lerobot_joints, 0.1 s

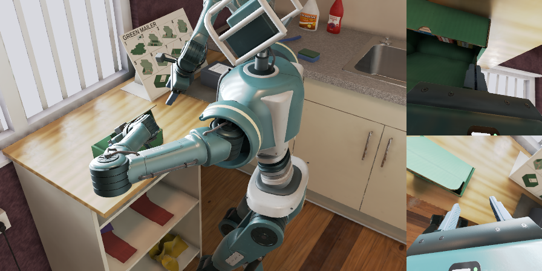R joints 140 17 -111 129 -82 72 74, 361 -54 1108, 50 -10 -86, 41 -85 34, 68. L joints 99 58 -112 137 -149 63 85, 460 165 1008, 75 -17 -64, 22 98 0, 2. Torso joints 416. Base. Camera -248 1047 1832, 33 -74 -59, -92 -40 -1
{"right_j1.pos": 140.1, "right_j2.pos": 17.1, "right_j3.pos": -111.4, "right_j4.pos": 128.5, "right_j5.pos": -82.0, "right_j6.pos": 72.3, "right_j7.pos": 74.3, "right_grip.pos": 62, "left_j1.pos": 99.3, "left_j2.pos": 58.1, "left_j3.pos": -112.1, "left_j4.pos": 136.9, "left_j5.pos": -148.6, "left_j6.pos": 63.1, "left_j7.pos": 84.8, "left_grip.pos": 2, "t1.pos": 416.1, "forward.pos": 0.0, "left.pos": 0.0, "turn_left.pos": 0.0}

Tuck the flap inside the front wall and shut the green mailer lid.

{"right_j1.pos": 137.8, "right_j2.pos": 14.2, "right_j3.pos": -108.0, "right_j4.pos": 120.1, "right_j5.pos": -78.5, "right_j6.pos": 75.5, "right_j7.pos": 50.8, "right_grip.pos": 62, "left_j1.pos": 99.2, "left_j2.pos": 58.2, "left_j3.pos": -112.1, "left_j4.pos": 136.9, "left_j5.pos": -148.8, "left_j6.pos": 63.0, "left_j7.pos": 85.0, "left_grip.pos": 4, "t1.pos": 416.1, "forward.pos": 0.1, "left.pos": 0.0, "turn_left.pos": 0.0}
